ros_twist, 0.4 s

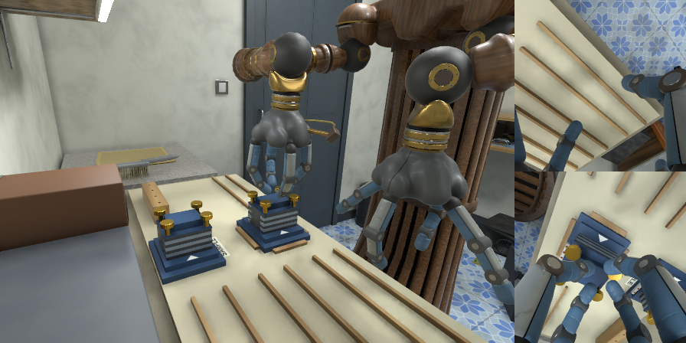R 631 145 154, 2 -9 -100, 98 -21 3, 27, tips 0 -24 178, 23 -3 178, 3 23 178, -23 3 178. L 530 408 115, 0 -1 -100, -100 -6 0, 88, tips 0 54 179, 146 0 158, 0 -54 179, -146 0 157. Camera 951 687 391, -42 -85 -31, -90 44 2

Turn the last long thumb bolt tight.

right_twist: {linear: {x: -0.114, y: -0.005, z: -0.027}, angular: {x: -0.01, y: -0.14, z: 0.54}}
right_gripper: {position: 0.031}
right_thumb: {thumb_x: 0.000, thumb_y: -0.003, thumb_z: 0.001}
right_index: {index_x: 0.002, index_y: 0.003, index_z: 0.001}
right_middle: {middle_x: -0.003, middle_y: 0.002, middle_z: 0.002}
right_ring: {ring_x: -0.002, ring_y: -0.001, ring_z: 0.000}
left_twist: {linear: {x: 0.000, y: 0.000, z: 0.000}, angular: {x: 0.00, y: 0.00, z: 0.00}}
left_gripper: {position: 0.088}
left_thumb: {thumb_x: 0.000, thumb_y: 0.000, thumb_z: 0.000}
left_index: {index_x: 0.000, index_y: 0.000, index_z: 0.000}
left_middle: {middle_x: 0.000, middle_y: 0.000, middle_z: 0.000}
left_ring: {ring_x: 0.000, ring_y: 0.000, ring_z: 0.000}
